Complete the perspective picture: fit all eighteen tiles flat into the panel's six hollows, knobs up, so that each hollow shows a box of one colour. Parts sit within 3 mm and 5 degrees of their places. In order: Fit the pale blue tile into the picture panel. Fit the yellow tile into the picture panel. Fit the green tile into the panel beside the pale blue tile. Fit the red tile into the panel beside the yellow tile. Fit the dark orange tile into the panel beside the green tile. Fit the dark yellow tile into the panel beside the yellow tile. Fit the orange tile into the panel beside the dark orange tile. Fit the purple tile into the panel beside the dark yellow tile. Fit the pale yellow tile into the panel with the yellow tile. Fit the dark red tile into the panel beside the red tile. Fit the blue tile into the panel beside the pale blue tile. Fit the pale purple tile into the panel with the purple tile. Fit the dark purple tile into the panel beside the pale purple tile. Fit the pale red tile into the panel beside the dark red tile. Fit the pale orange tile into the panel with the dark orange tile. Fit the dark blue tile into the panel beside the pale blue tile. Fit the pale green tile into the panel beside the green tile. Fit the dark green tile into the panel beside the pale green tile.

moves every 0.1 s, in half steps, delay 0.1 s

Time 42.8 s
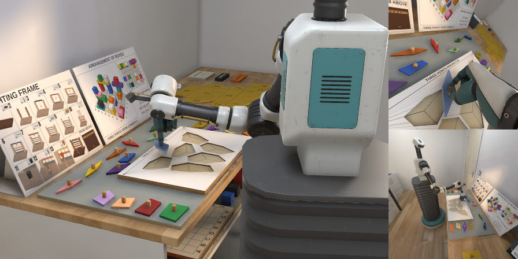C520 R476652648500600494505506600001t515535624i516557625m506545563r490542556l478542551e551617600

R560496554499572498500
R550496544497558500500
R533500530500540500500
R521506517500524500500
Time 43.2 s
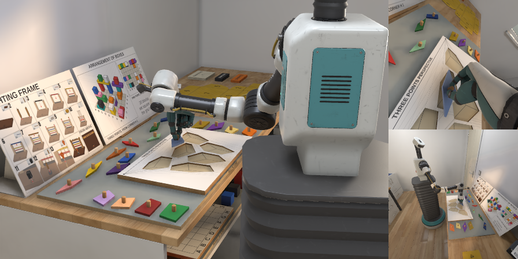C520 R489652660498600493553507585001t515535624i516557625m506545563r490542556l478542551e549611606

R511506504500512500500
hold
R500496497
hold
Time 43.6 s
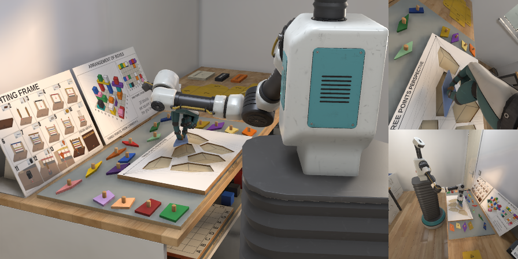C520 R491653663496600494563507578001t515535624i516557625m506545563r490542556l478542551e549610607

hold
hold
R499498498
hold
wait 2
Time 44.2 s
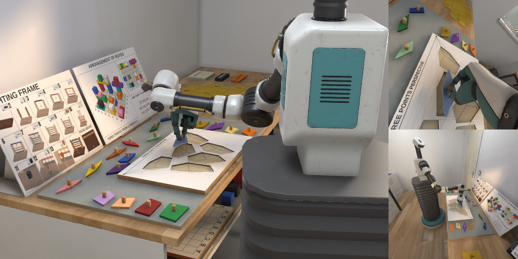C520 R491654663497600494562507578001t515535624i516557625m506545563r490542556l478542551e548610606

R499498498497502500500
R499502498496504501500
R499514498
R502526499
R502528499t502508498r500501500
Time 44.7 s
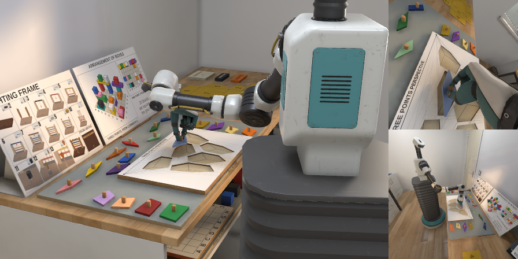C520 R491655663496600492564509577001t515535624i516557625m506545563r490542556l478542551e547610606

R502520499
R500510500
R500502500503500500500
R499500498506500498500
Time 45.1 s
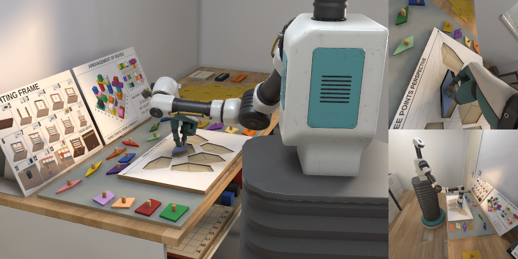C520 R491660663496600492564509577001t516535624i516557625m506545563r490543556l478542551e546611604

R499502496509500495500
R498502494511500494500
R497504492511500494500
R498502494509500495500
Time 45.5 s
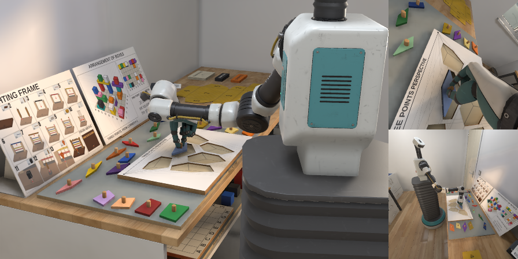C520 R490661663499600497564503577001t516535624i516557625m506545563r490543556l478542551e544613602

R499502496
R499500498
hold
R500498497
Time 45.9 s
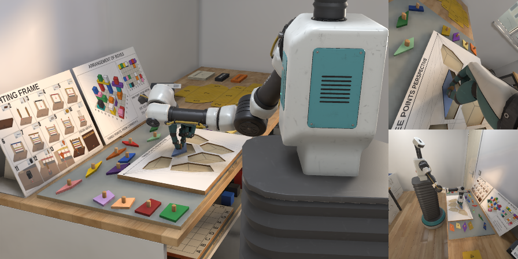C520 R490662663501600501564499577001t516535624i516557625m506545563r490543556l478542551e543614600

hold
Rt501506498i501495498
Rt500502499i500498499
R500496497t500499500i500501500
Rt500497500i500503500
R500492497t500495500i499505500
R502478499t500490500i499511500m500498503r500498503l500499504
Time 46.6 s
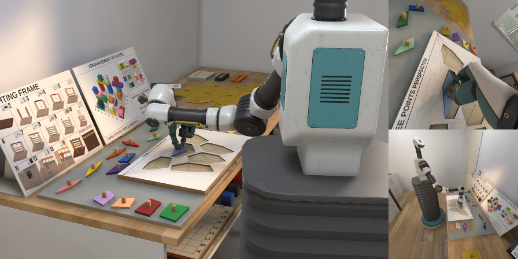C520 R490662663501600501564499577004t516533624i516560625m506545563r490543556l478542551e543614600

R499462498500498500500i499508500m500499503r500497504l500499503
R485458491500488500500m500499507r500498507l501498506
R471464482500474500500t499499500m500500506l501499503
R449478471500456500500r500500504l500500503
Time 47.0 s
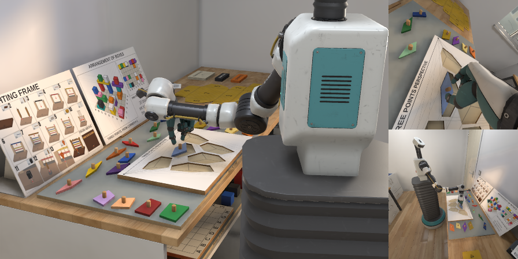C520 R488656662501600501559499580017t516524624i515569625m507543568r490540562l478540556e543613601

R430490463500442500500m500501503l500500502
R416496454500432500500m500500502r500500502l501499502
R410496454500426500500m500500502l501500501
R409496452501424502500m500500502l501500501
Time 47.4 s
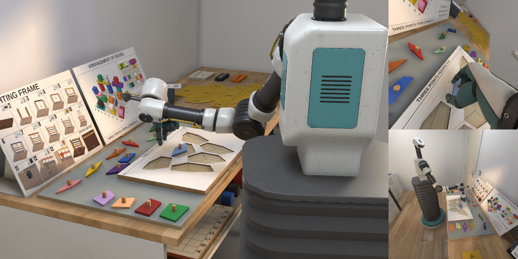C520 R473654655501600501522499598017t515525624i515569625m507544572r490540565l479539559e541616596

R406498452500422503500l500500501
R408498450498422501500
R407496453500422500500
R409496452498422501500
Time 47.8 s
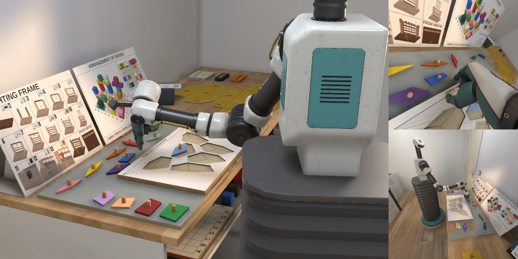C520 R454654645501600500467500594017t515525624i515569625m507544574r490540566l479539560e537619591

R406496452498422501500
R409498452498422501500
R410498454500424503500
R420502456500430503500
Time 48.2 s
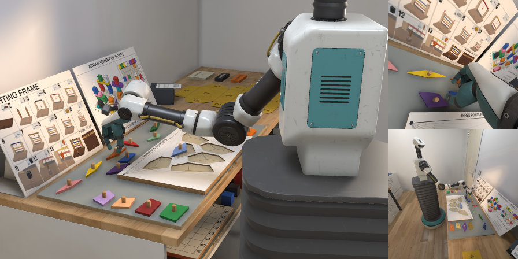C520 R435654636501600500422500563017t515525624i515569625m507544574r490540566l479539560e528616587

R433506463498442501500
R455512475500460500500
R472514484500476500500
R491510492500488500500
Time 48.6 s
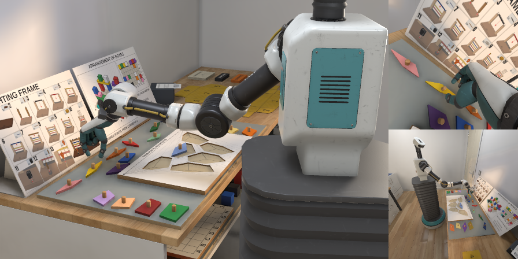C520 R422657630501600501405500531017t515525624i515569625m507544574r490540566l479539560e516610585

R499500496
hold
hold
hold
hold
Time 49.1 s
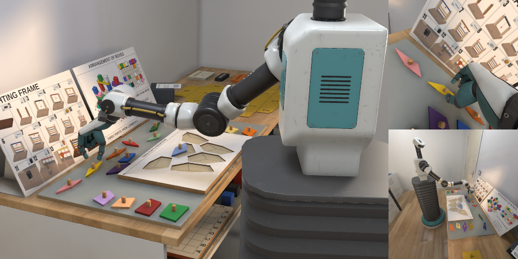C520 R421658629500600500404500528017t515525624i515569625m507544574r490540566l479539560e514608585

hold
R503496498
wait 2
R503516498t500504500i500496500
R500534497t500509500i501490500
R500534497t501503500i501497500
R500518497500500503500t500502500i500497500
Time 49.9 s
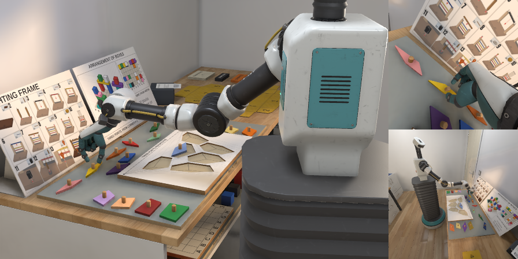C520 R421662629501600500404501528011t515528624i515565625m507544574r490540566l479539560e514608584

Rt500503500i500496500
R503500498t500503500i500496500
Rt500504500i500496500
Rt499500500i500499500
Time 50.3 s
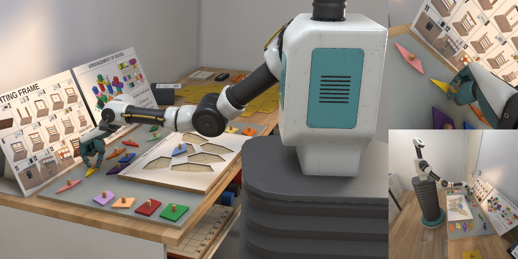C520 R421665629499600500404500528004t515532624i516560625m507544574r490540566l479539560e514608584

Rt500504499i501496499r500500499l500500499
Rt501508497i502492497m500500497r500500497l501500497
Rt501508498
R503492498i501493498m500500497r500500497l501501497
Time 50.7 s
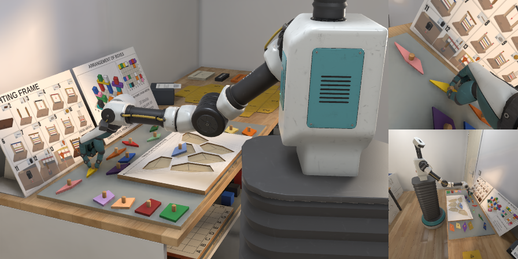C520 R421665629500600500404500528001t515534624i516558625m507544573r490540565l479539558e514608583

R503478498m500500497r500500497
R503462498m500500497l500500498
R510450497500506500500m500500497r500500497l500500498
R525450496500512500500
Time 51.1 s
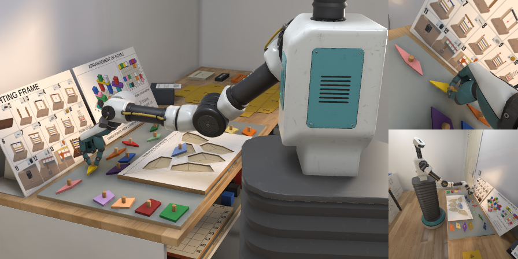C520 R421661629499600500404499528001t515535624i517557625m507544569r490540561l479540555e514609584

R551456493499524498500m500500497r500501497l500501498
R575464492497536500500
R597478487497548502500m500500497r500501498l500501498
R609488486497554502500
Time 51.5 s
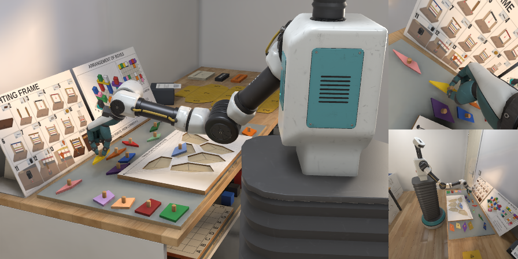C520 R430653628500600499410500543001t515535624i517557625m507544566r490541558l478541553e525615586

R616496485496558501500
R616498485496560501500m500501499r500501499l500501499
R614498487498558501500
R613498488498558501500
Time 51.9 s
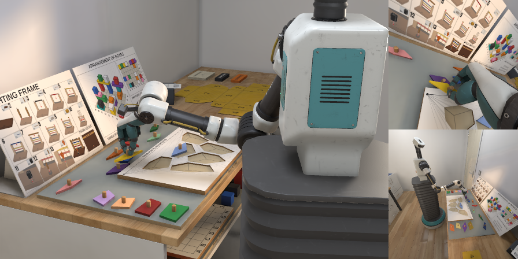C520 R453652625497600497434500575001t515535624i517557625m507544564r490541557l478541551e546624588

R614500487498558501500r499501499
R614500487498558501500
R616498485498558501500
R613498485497558502500
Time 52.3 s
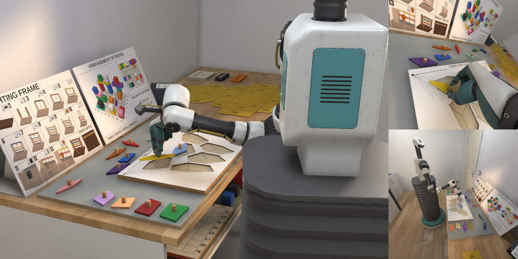C520 R476652623494600499469499595001t515535624i517557625m507545563r490542556l478542551e564625589

R599498486498552501500
R578500489500542500500
R553506494500530500500
R532510495499518498500
